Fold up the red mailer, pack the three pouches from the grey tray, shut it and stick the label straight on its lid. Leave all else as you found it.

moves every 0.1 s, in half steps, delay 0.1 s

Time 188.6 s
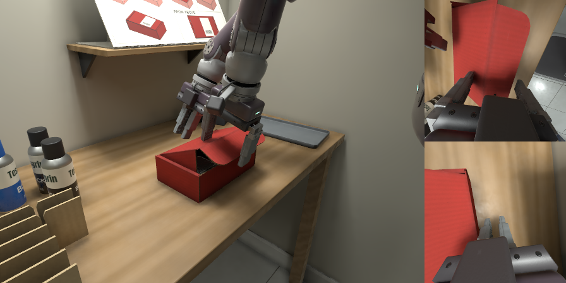C525 R480573416459590485425476562019e553477397 L509567379484597520574525438094e532448339

R514534471473502485500 L495498503
R514524482487500494500 L492494506
R509512490494500498500 L489490509498500499500
L488488511497500497500
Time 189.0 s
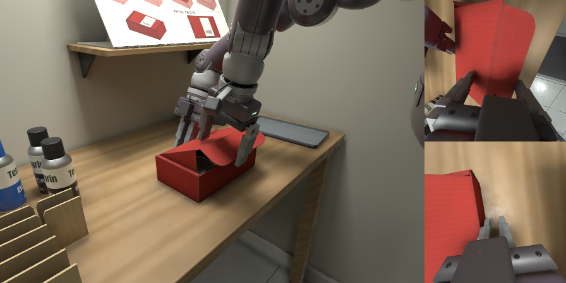C525 R482580411468590470424495564019e552493399 L507566380484597520574525438094e532448339

L485494514497500497500
L482502515497500497500
L482508515499500497500
L480512517499500497500
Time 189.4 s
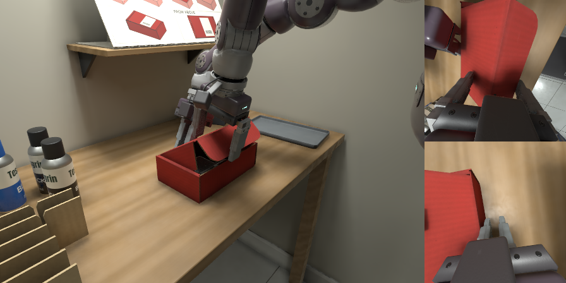C525 R482581411468590469424495565019e552494399 L504566383486598518575522437094e527447345

L477514520497500497500
L476516522496500494494
L479514520496500494496
L480512517497500495500
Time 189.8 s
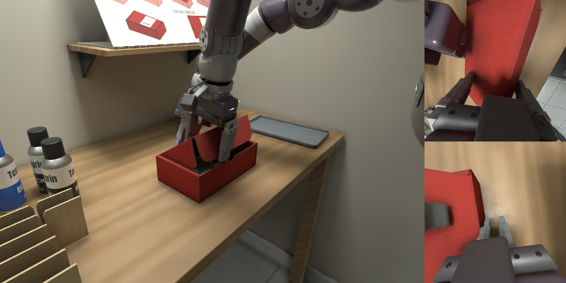C525 R482581411468590469424495565019e552494399 L499569387490598515575518437089e523451348

L489508509
hold
L500498500
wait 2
L500498500500500500500
